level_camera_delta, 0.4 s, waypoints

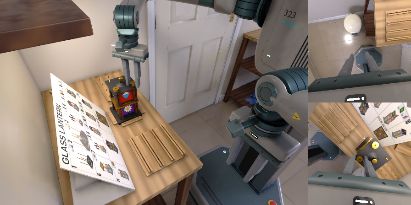R -90 442 627, 0 100 0, -93 0 37, 32. L 224 452 251, 0 100 0, -50 0 86, 46. Base. Camera 630, 0 66 75, 100 1 0

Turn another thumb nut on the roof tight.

R500500500500443500500 L500500500 B500500500
